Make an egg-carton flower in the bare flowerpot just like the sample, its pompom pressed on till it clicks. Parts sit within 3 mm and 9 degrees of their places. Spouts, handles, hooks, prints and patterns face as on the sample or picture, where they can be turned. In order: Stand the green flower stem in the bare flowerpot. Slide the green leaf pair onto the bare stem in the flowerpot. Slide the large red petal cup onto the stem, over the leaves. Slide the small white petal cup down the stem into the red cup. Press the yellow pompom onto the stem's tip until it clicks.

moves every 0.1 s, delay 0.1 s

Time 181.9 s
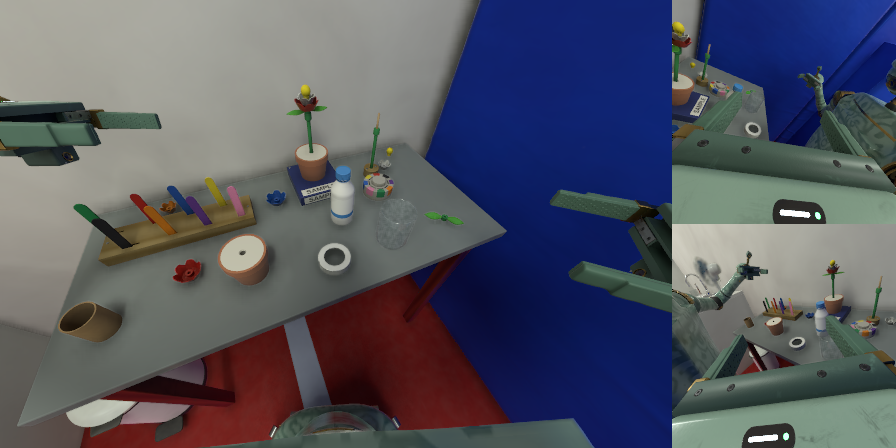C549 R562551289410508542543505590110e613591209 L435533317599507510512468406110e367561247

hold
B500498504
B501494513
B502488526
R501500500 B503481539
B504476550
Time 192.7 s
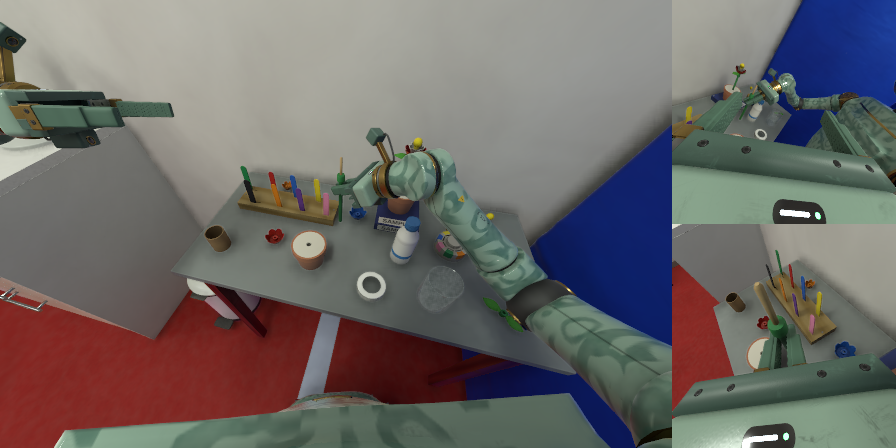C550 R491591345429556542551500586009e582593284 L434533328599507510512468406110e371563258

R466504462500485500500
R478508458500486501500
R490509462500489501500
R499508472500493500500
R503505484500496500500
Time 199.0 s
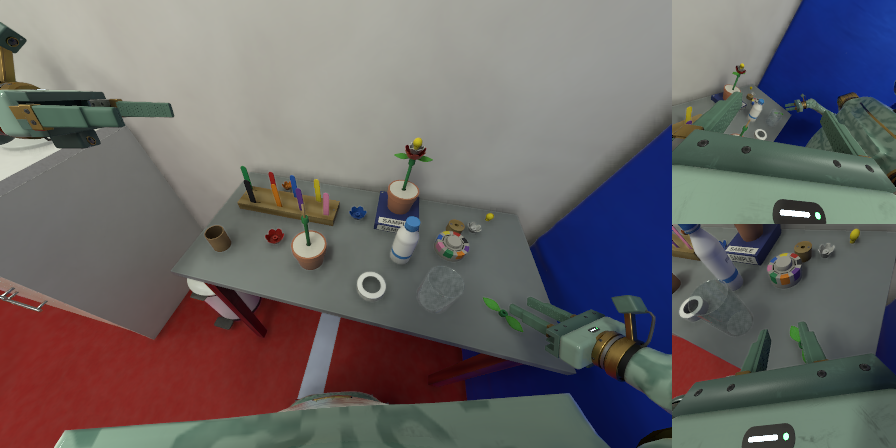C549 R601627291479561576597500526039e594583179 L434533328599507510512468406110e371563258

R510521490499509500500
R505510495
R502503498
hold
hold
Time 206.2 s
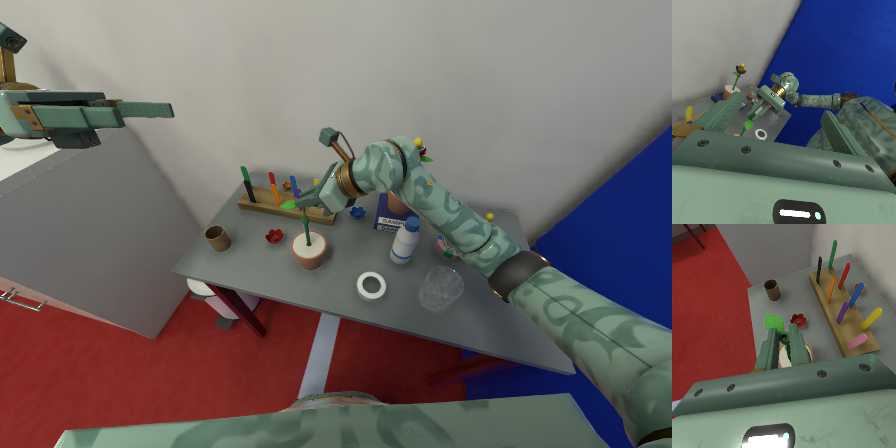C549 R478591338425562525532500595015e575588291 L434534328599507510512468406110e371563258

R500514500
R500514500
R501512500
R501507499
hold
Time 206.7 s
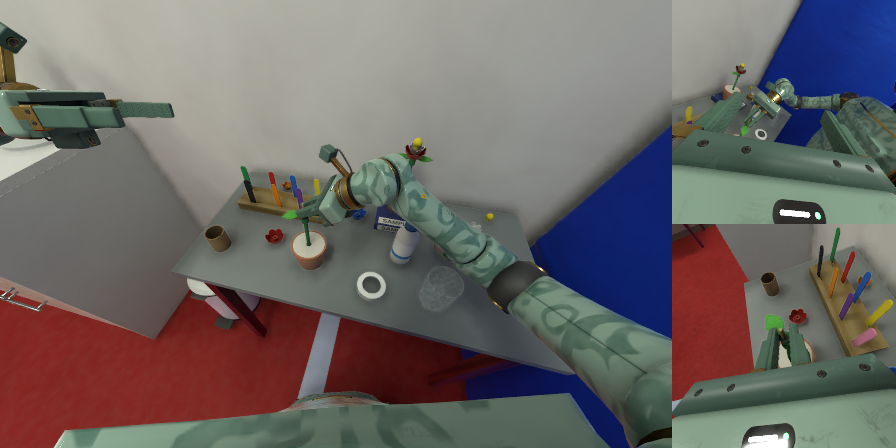C549 R478598338425562525532500595015e576591289 L434534328599507510512468406110e371563258

R500500500
hold
R500499500500500500524 L500500499500500500467
hold
hold
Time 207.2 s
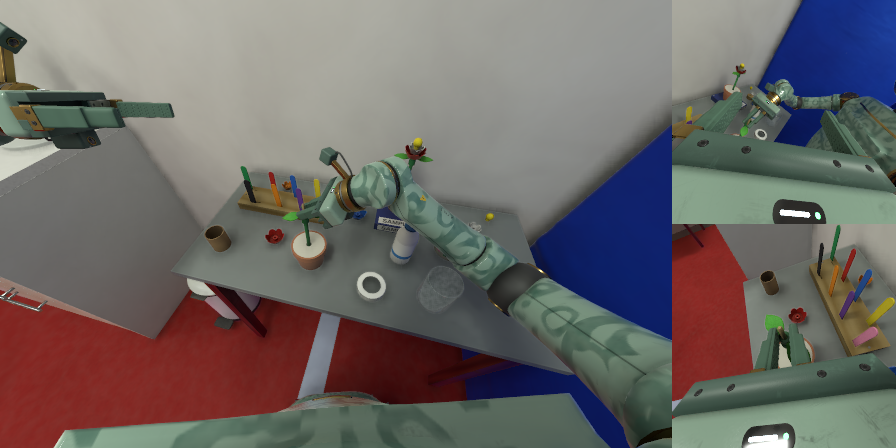C549 R478598338425562525532500595032e576590289 L434534328599507510512468406093e371563258

L500499500
hold
hold
R501499499 L501501500
R507494497 L502509501501498502500
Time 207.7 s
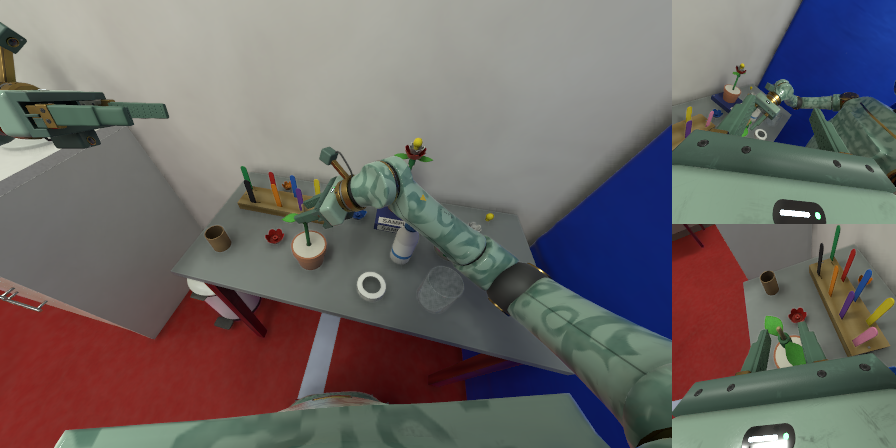C549 R478598338425562525532500595039e576590289 L434534328599507510512468406077e371563258

R516488494e512499498 L503520503502496503500
R525482493e519496497 L504532506502495505500
R532482494500501499500 L506542509502493507500
R541486499500502498500 L507548510503492509500
R549493505499504497500 L506551511503491509500
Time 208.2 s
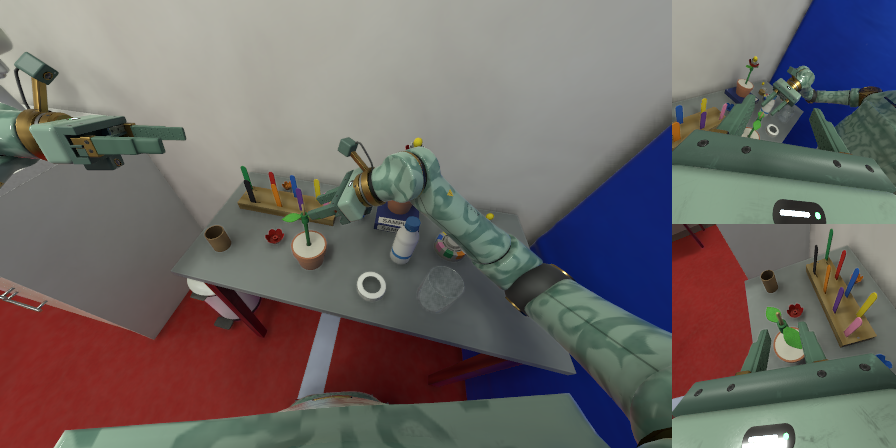C549 R491590335426562526533500594039e588587287 L436550332597515520524473407077e371568253

R553498509498505497500 L506551511502491509500
R553500510498505496500 L506551510502491509500
R553501510499505496500e530490484 L506551511502490509500
R553501511499505496500 L506551511501490509500
R553501511498505497500 L505551510500490510500
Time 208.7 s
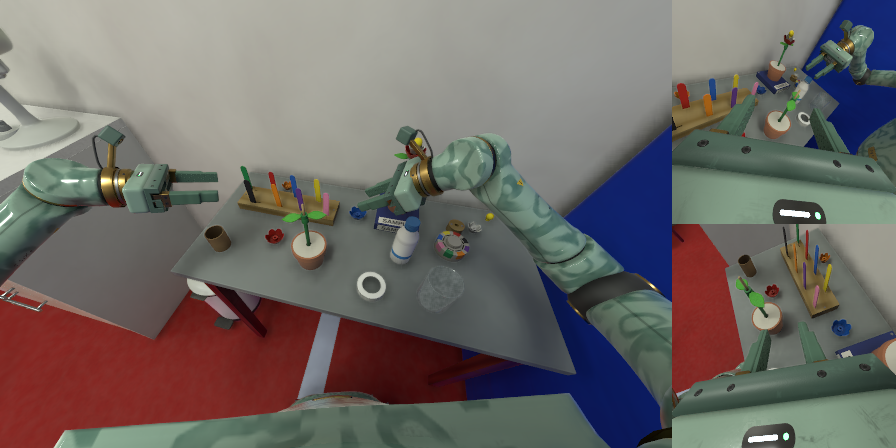C549 R523590341434568531543499591039e606581278 L440582339587531539546483413077e372574249

R553500511498505497500 L504550511500490510500
R552500510498504496500 L505551511500490510500
R552501510498504496500 L505551510499489509500
R552501510498505497500 L504550510499489509500
R552502510498505497500e515488487 L504550510499489510500
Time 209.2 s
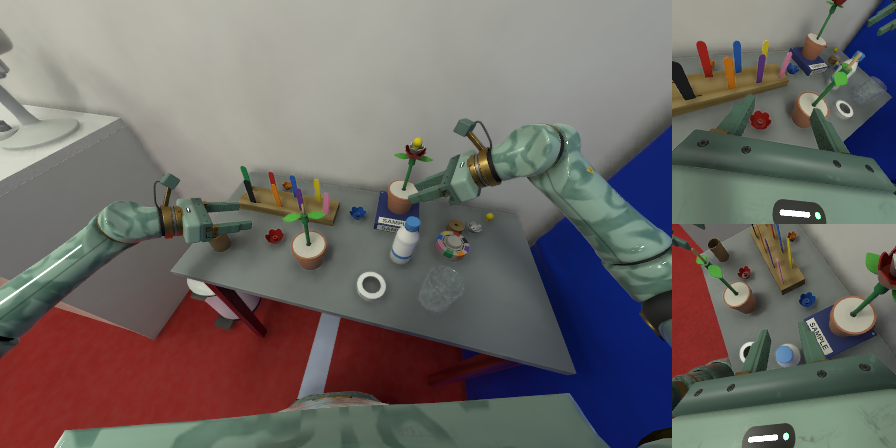C549 R549590346441573534549500587039e619572269 L442608345572544553562491422077e376581248

R552506510498505496500e512490488 L505548510498490509500
R552511511498505496500 L504545509498490508500
R550516511498506496500 L502534507499492507500
R548521509498506497500 L501522504499495505500
R546525509497506497500 L500511502499497502500
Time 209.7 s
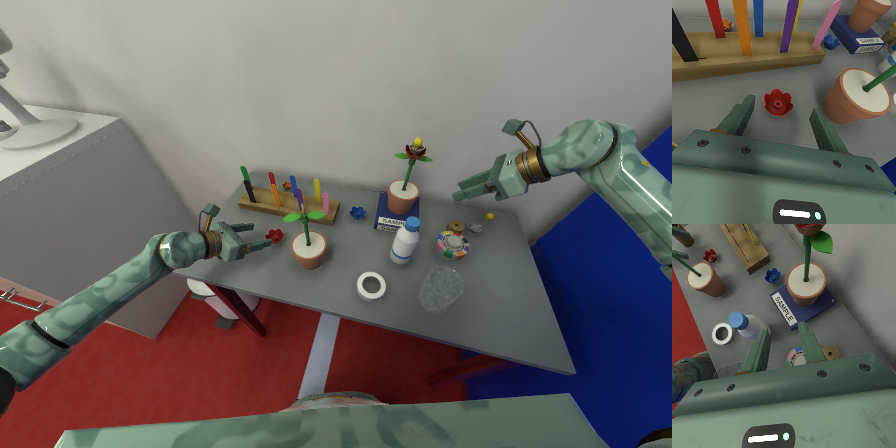C549 R581598353450578537559500581039e625568264 L444631350555555563575501434077e383589251

R543528509497506496500 L500503500
R541532509498505496500
R539536508498505496500
R536539507497506496500
R533540507497506496500
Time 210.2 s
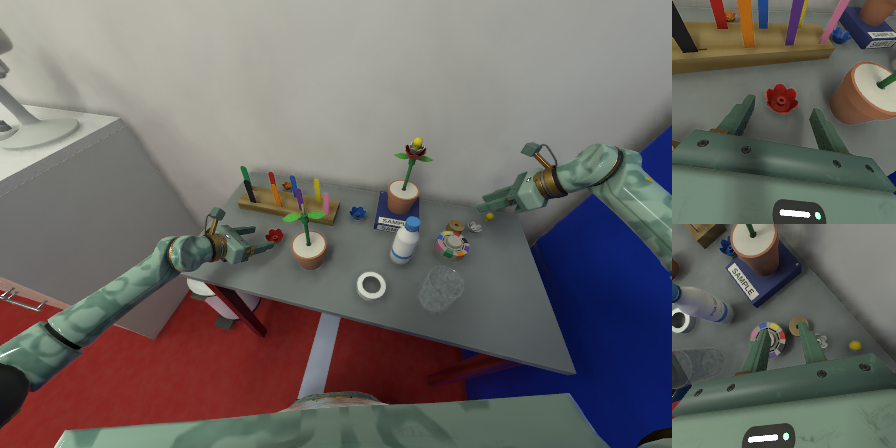C549 R603616357458583537567500575039e623569265 L444632350554556563576500435077e384590251

R530540507498505497500
R526538506498505497500
R519531504498504497500
R512521503499503498500
R505510502
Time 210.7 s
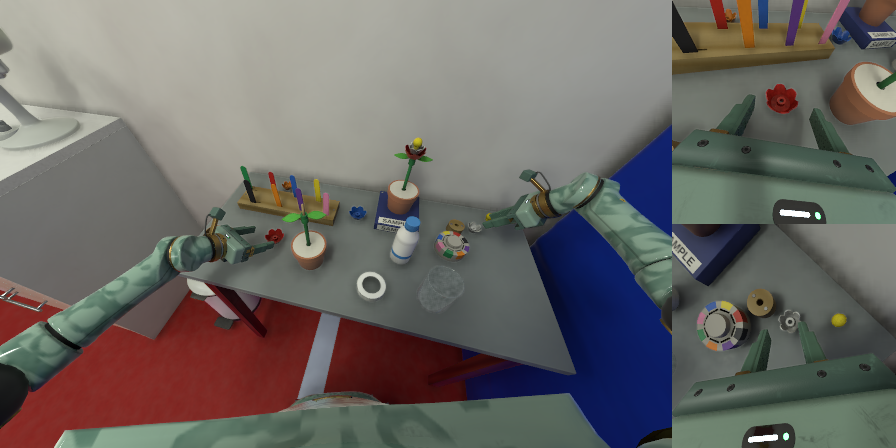C550 R616634359465586537572500569039e617574271 L444632350554556563576500435077e384590251

hold
hold
R500500499
hold
L503502503
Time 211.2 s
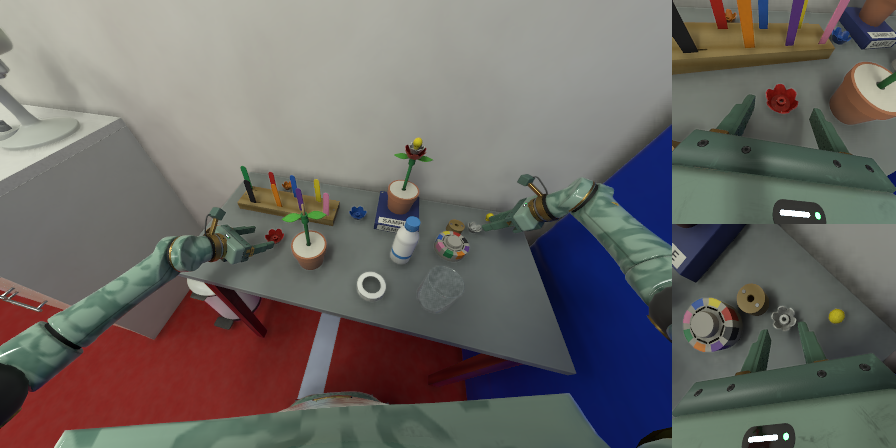C549 R617635359466586537573500569039e617574271 L444632350554556563576500435077e384590251

L507506509
R500499500 L511510514
L514515518
L514517517
L509516511
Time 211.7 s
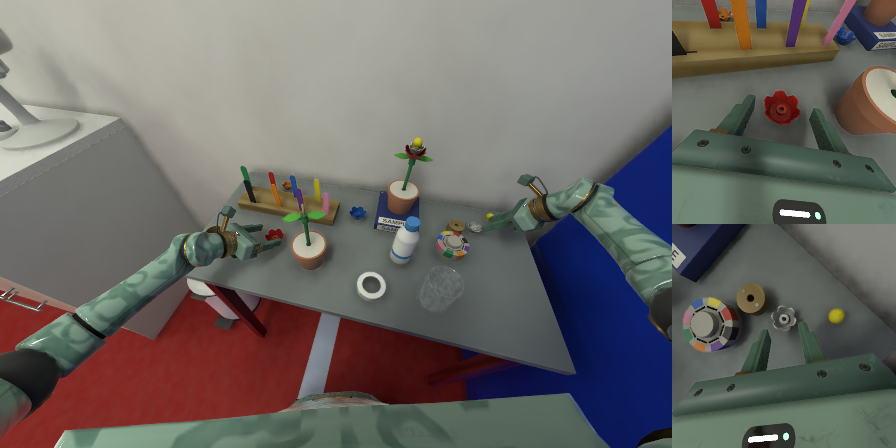C549 R617635359466586537573500569039e617574271 L450638357554556563576500435077e392594258

L504511505
hold
hold
hold
hold
L500500499500500500477
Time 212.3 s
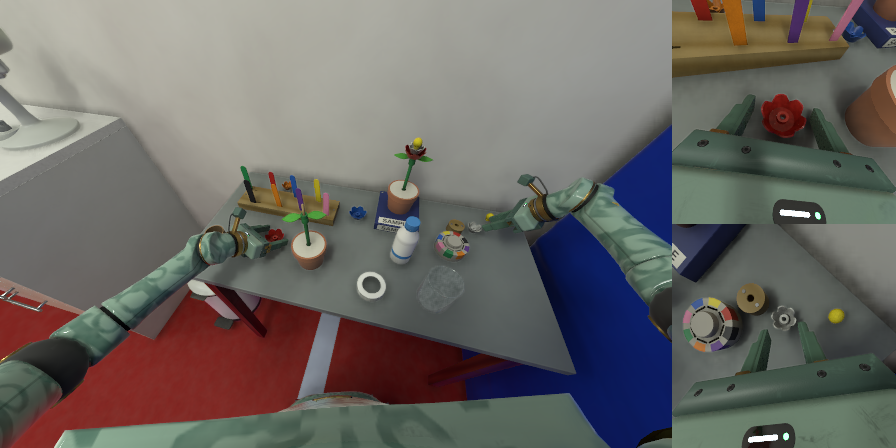C549 R617635359466586537573500569039e617574271 L452642360554556563576500435077e395595259

hold
hold
hold
hold
L500500500500500500497
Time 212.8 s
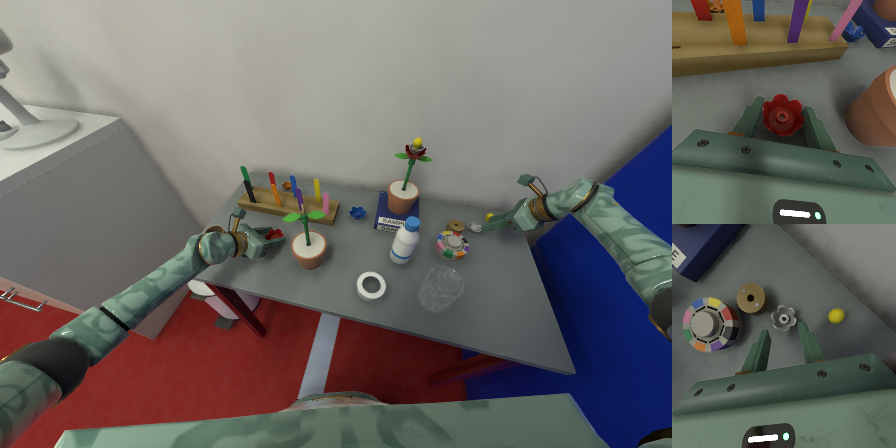C549 R617635359466586537573500569039e617574271 L452642360554556563576500435054e395595259

L500500500500500500496
hold
L500500499500500500503
hold
L500499500
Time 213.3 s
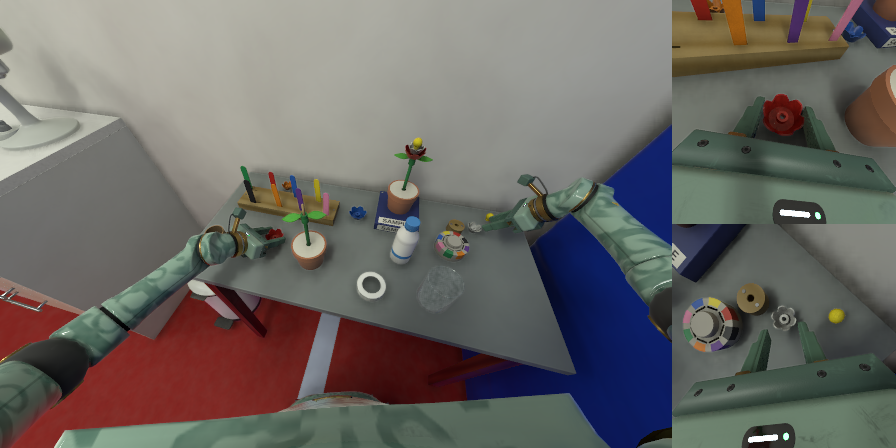C549 R617635359466586537573500569039e617574271 L452642359554555563576500435054e394595259

hold
L500497500
L499489499
L498478497500501500500
L495466492500504500500
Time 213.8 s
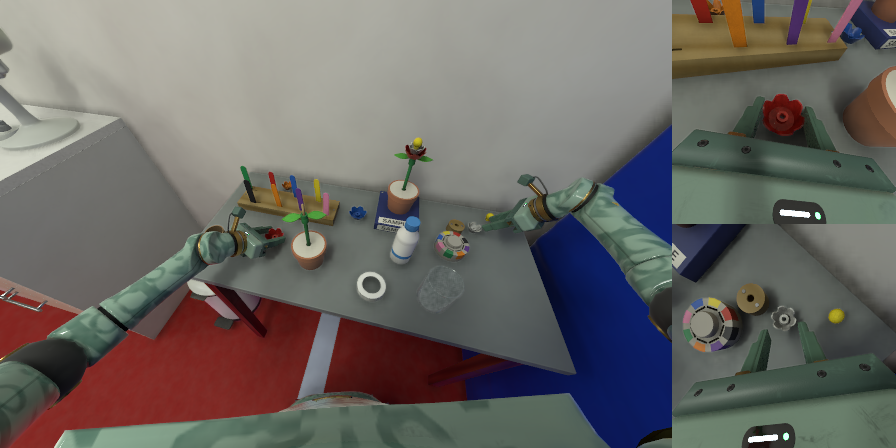C549 R617635359466586537573500569039e617574271 L451637359554556563576500435054e392593259

L493456487500506500500
L491452483500507500500
L491450481500508500500
L495448482500510500500
L500448482500510500500
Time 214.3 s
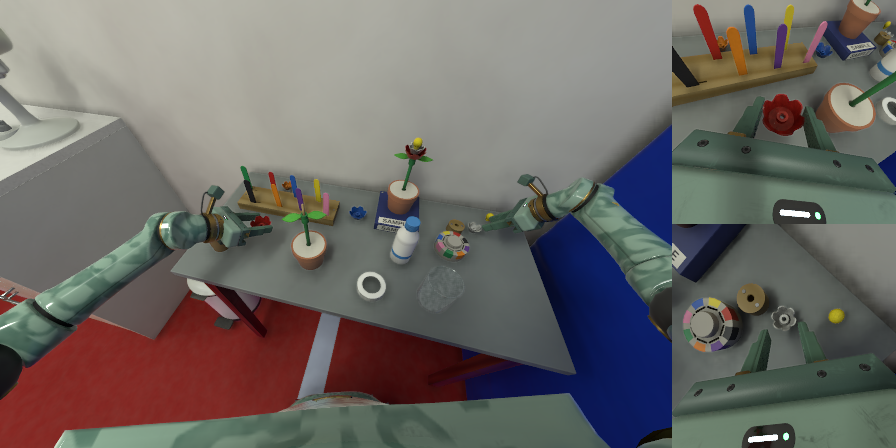C549 R617635359465586537573500569039e617574271 L447611350562556555566501425054e378580256

L508449484499510500500
L515449486499511499500
L522453488500510499500
L525458491500509500500
L522470494500507500500
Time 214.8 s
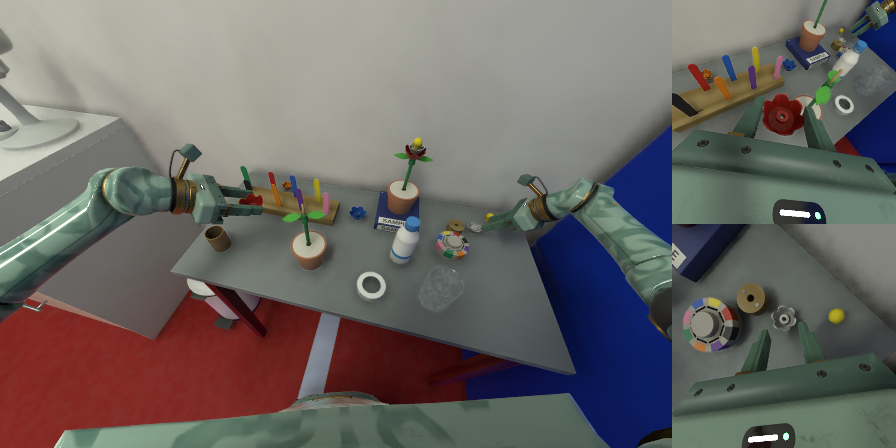C549 R617635359466586537573500569039e617574271 L455587343570556544553500415054e376570262

L517481497500505499500
L510490498
L503496499
hold
hold
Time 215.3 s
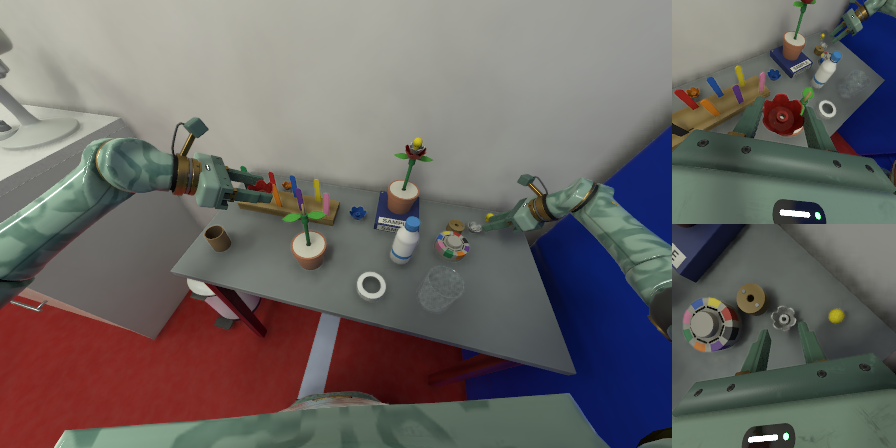C549 R617635359466586537573500569039e617574271 L461580342573556540548500412054e377569265

hold
L510499499
L520498497
L530498496
L537499495
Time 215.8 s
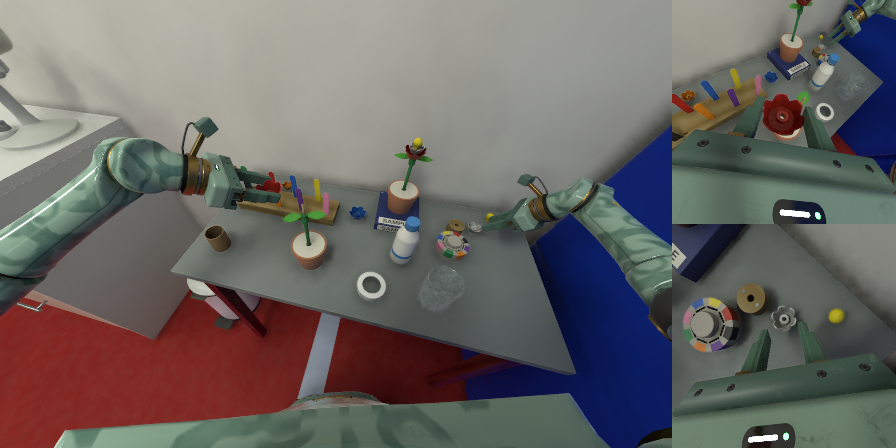C549 R617635359466586537573500569039e617574271 L469579341573556540548500412054e381570269

L536500496
L530503496
L518506497
L507508498
L501509499
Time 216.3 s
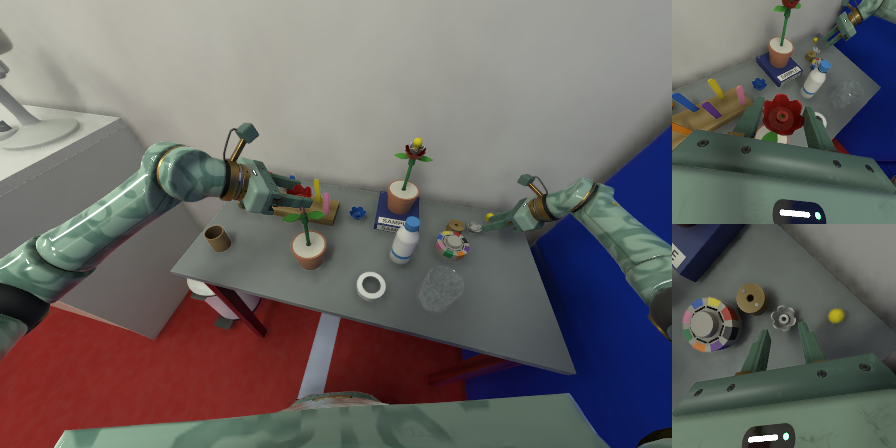C549 R617635359466586537573500569039e617574271 L482582339573556540548500412054e388574275

L500509499
hold
L500501500
hold
hold
L500506499
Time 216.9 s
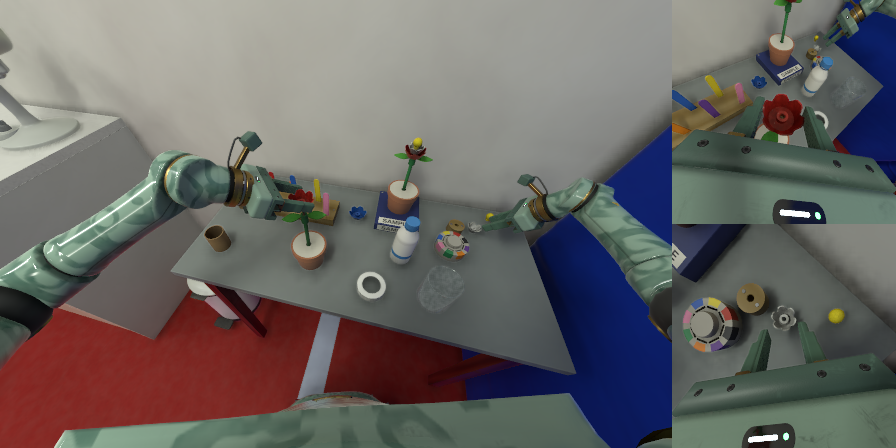C549 R617635359466586537573500569039e617574271 L482585339573556540548500412054e388575274

L500513500
L499515500
L499514499
L500508499
hold
